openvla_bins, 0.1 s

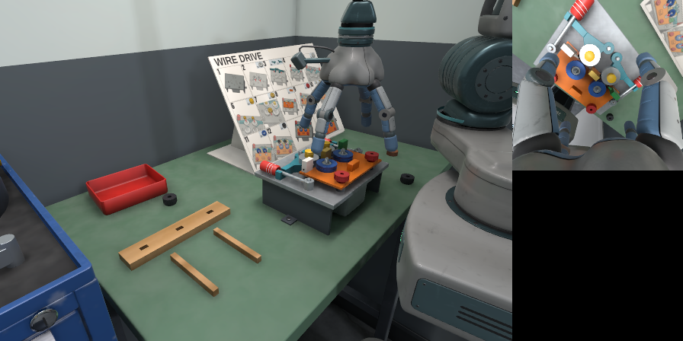R 174 -77 623, 2 89 46, 69 -34 64, 160, tips 0 -93 157, 94 0 157, 0 93 157, -94 0 157. Base. Camera 364, -1 -89 -45

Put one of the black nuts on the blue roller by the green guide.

130 127 128 128 123 126 227 128 131 128 125 128 128 128 126 128 131 128 128 128 128 128
